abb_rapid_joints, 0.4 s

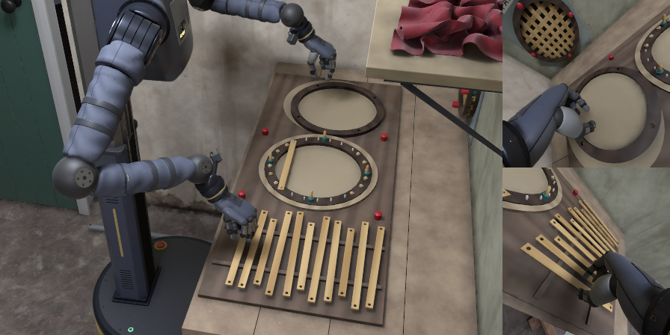R joints -26 55 -25 124 -9 -57 62, 318 -313 51, -1 -14 -99, 100 -6 0, 12, tips 15 28 125, 15 66 125, 7 43 74, -9 40 66, -22 39 60. L joints -6 49 -7 110 35 -57 20, 468 362 124, 0 0 -100, -100 6 0, 12, tips 15 -28 124, 15 -66 126, 6 -44 74, -10 -40 66, -21 -39 60. Torso joints 861. Base. Camera 541 -1525 1285, -12 76 -63, 99 15 -1
T_ROB_R: MoveAbsJ [-26.3,54.7,-25.3,124.2,-8.8,-56.7,61.7], vmax, fine, tool0;
T_ROB_R: g_MoveTo 11.5;
T_ROB_R: Set_thumb [14.8,28.0,124.6];
T_ROB_R: Set_index [15.2,65.8,125.4];
T_ROB_R: Set_middle [6.7,43.3,73.5];
T_ROB_R: Set_ring [-9.5,40.4,65.8];
T_ROB_R: Set_little [-21.6,39.0,59.7];
T_ROB_L: MoveAbsJ [-5.9,48.9,-7.2,109.9,35.3,-56.9,19.5], vmax, fine, tool0;
T_ROB_L: g_MoveTo 11.7;
T_ROB_L: Set_thumb [15.2,-28.2,124.3];
T_ROB_L: Set_index [15.4,-66.0,125.9];
T_ROB_L: Set_middle [6.4,-43.9,73.9];
T_ROB_L: Set_ring [-9.9,-40.5,66.2];
T_ROB_L: Set_little [-21.4,-38.9,59.5];
Set_torso [860.8];
Set_base [0.0,0.0,0.0];

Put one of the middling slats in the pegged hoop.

T_ROB_R: MoveAbsJ [-26.1,53.1,-26.1,121.8,-10.2,-55.1,61.6], vmax, fine, tool0;
T_ROB_R: g_MoveTo 11.2;
T_ROB_R: Set_thumb [15.0,27.8,124.3];
T_ROB_R: Set_index [15.0,65.4,125.6];
T_ROB_R: Set_middle [6.6,43.8,73.0];
T_ROB_R: Set_ring [-9.5,40.5,65.8];
T_ROB_R: Set_little [-21.5,39.0,59.8];
T_ROB_L: g_MoveTo 11.9;
T_ROB_L: Set_thumb [15.0,-28.1,124.3];
T_ROB_L: Set_index [15.0,-66.2,125.9];
T_ROB_L: Set_middle [6.3,-44.1,73.6];
T_ROB_L: Set_ring [-9.9,-40.5,65.6];
T_ROB_L: Set_little [-20.6,-39.0,59.0];
Set_base [-0.1,0.0,0.0];
